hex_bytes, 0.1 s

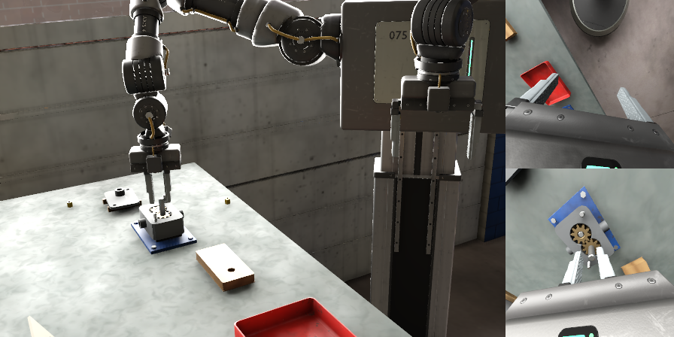R -237 517 1218, 0 100 0, 100 0 7, 26. L 288 319 907, 0 100 0, 97 0 -22, 110. Base. Camera 619, -2 35 94, 100 4 0

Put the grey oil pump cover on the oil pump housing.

8D578B7C28028007B4787800800800800800800000800800800
